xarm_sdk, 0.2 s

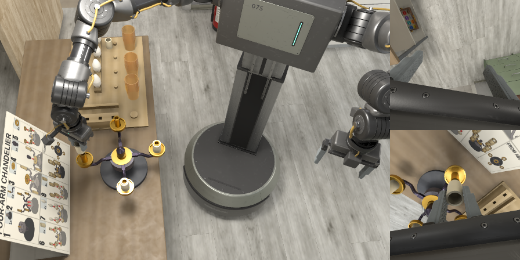R 611 -470 230, 0 0 -100, -15 -99 0, 28. L 506 291 444, 0 0 -100, 0 100 0, 110. Base. Camera 1109 33 1369, -52 -13 -85, -34 94 6
right.set_servo_cartesian([611.0, -470.1, 230.1, 179.9, 0.0, -8.6])
right.set_gripper_position(216)
left.set_servo_cartesian([505.9, 290.9, 444.3, 180.0, 0.0, -180.0])
left.set_gripper_position(850)
base.move(0.0, 0.0, 0.0)

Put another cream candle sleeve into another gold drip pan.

right.set_servo_cartesian([610.5, -469.4, 225.9, 179.8, -0.1, -8.7])
right.set_gripper_position(166)
left.set_servo_cartesian([505.9, 291.0, 444.3, 180.0, -0.1, -180.0])
base.move(0.2, -0.1, 0.0)
